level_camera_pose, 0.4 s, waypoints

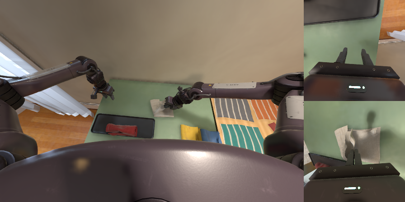R 100 661 329, -44 89 15, 89 45 -8, 2. L -302 614 378, 0 100 0, -96 0 27, 44. Base. Head 0 60. Camera 1508, 0 87 49, 100 0 0
R525665332456589515589545492002 L425654344500600500404500527044 B500500500 E500500

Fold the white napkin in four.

R525665332456589515589545492000 B499500500 E500499
